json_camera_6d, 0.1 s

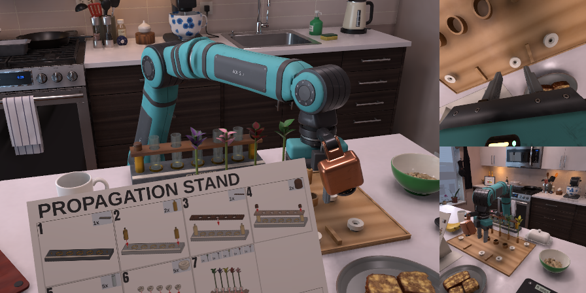R 189 102 896, 1 93 36, 100 -3 5, 46. Camera 582, -1 -91 -42
{"arm": {"position": [0.189, 0.102, 0.896], "rotation": [-0.055, -0.358, 0.932, 0.998, -0.027, 0.049], "gripper": 0.046}}

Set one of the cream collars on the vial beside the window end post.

{"arm": {"position": [0.198, 0.148, 0.901], "rotation": [-0.053, -0.416, 0.908, 0.999, -0.028, 0.045], "gripper": 0.046}}
